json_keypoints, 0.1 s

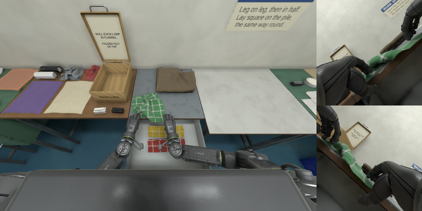R 418 -44 775, 73 13 -67, 66 12 74, 47, tips 13 8 105, 18 66 105, 3 69 105, -10 67 102, -23 69 92. L 420 123 780, 71 -13 -69, -68 12 -73, 37, tips 13 -19 104, 18 -68 105, 4 -70 105, -10 -56 103, -23 -59 92. Base. Head 0 56. Camera 122 0 1388, 56 0 -83, 0 -100 0
{"right": {"points": [330.5, -60.1, 855.0, 396.0, -48.0, 749.7, 440.1, -40.0, 799.3], "thumb": [12.5, 7.9, 104.6], "index": [18.0, 66.0, 105.1], "middle": [3.2, 68.6, 105.0], "ring": [-10.4, 67.0, 101.9], "little": [-22.6, 69.4, 92.4]}, "left": {"points": [334.2, 138.2, 862.4, 400.5, 126.4, 759.1, 439.2, 119.7, 800.4], "thumb": [13.0, -19.3, 104.2], "index": [17.7, -68.0, 105.0], "middle": [3.9, -69.9, 105.0], "ring": [-10.3, -55.5, 102.6], "little": [-23.0, -59.1, 91.7]}, "base": [0.0, 0.0, 0.000], "head": [-0.003, 0.978]}

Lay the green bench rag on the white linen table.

{"right": {"points": [333.9, -58.0, 855.7, 405.5, -45.2, 755.8, 443.0, -38.8, 800.8], "thumb": [12.5, 11.9, 104.6], "index": [18.0, 61.0, 105.1], "middle": [3.2, 63.6, 105.0], "ring": [-10.4, 61.9, 101.9], "little": [-23.6, 67.4, 91.4]}, "left": {"points": [338.0, 135.9, 863.9, 408.0, 125.1, 763.3, 443.9, 119.4, 803.5], "thumb": [12.9, -21.5, 104.2], "index": [17.7, -67.8, 105.0], "middle": [3.9, -69.8, 105.0], "ring": [-10.3, -49.5, 102.6], "little": [-23.0, -54.1, 91.7]}, "base": [0.0, -0.1, 0.000], "head": [-0.005, 0.978]}
